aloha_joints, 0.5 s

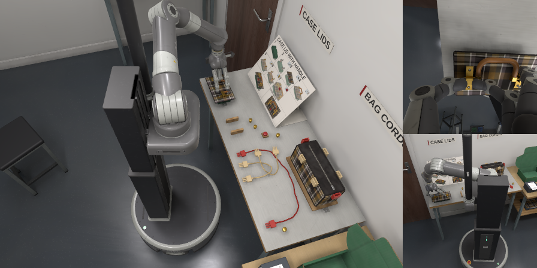R joints -100 66 -42 91 37 56 95, 257 540 882, 2 -7 -100, 29 -95 7, 9, tips 0 -18 158, 30 110 168, 0 14 161, -30 110 167. Torso joints 900. Base. Camera 189 -691 2164, -1 54 -84, 100 1 -1
[-1.747, 1.160, -0.728, 1.581, 0.651, 0.979, 1.660, 0.06, 0.000, -0.018, 0.158, 0.030, 0.110, 0.168, 0.000, 0.014, 0.161, -0.030, 0.110, 0.167, 0.900, 0.000, 0.000, 0.000]

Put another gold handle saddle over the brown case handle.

[-1.745, 1.165, -0.725, 1.579, 0.657, 0.972, 1.660, 0.03, 0.000, -0.017, 0.157, 0.030, 0.110, 0.168, 0.000, 0.012, 0.160, -0.030, 0.110, 0.167, 0.900, 0.000, 0.000, 0.000]
